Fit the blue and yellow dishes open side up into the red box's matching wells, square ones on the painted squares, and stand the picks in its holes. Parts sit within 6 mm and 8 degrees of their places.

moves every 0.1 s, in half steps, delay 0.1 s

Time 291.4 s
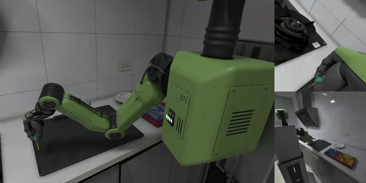C521 R409605388500600500412500547006t515536624i524558625m506556625r490542556e483601407

B500500463
B500500456
B500500450
R501500502 B500500443
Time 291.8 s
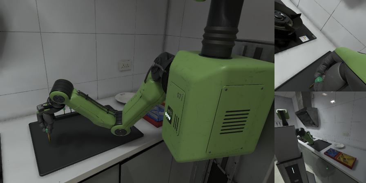C521 R415605406500600500418500557006t515536624i524558625m506556625r490542556e492601416

R501500502500502500500 B500500437
B500500433
B500500428
Rt500509498i499494498m500496499r500501500 B500500424
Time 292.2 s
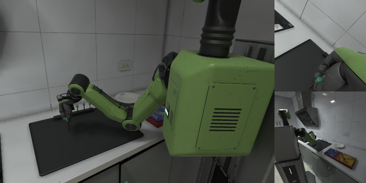C521 R426605428500600500429500570006t515536624i524558625m506556625r490542556e502601425

B500500420
B500500418
B500500415
R502498499 B500500413
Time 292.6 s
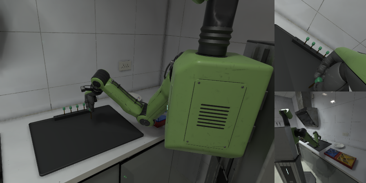C521 R448605455500600500447500585006t515536624i524557625m507556626r490543556e521601435

B500500412
B500500411
B500500412
B500500414
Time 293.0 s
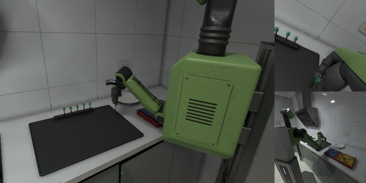C521 R479605479500600500470500595006t515536624i524557625m507556626r490543556e545601441

R500500500 B500500416
B500500418
B500500421
B500500425
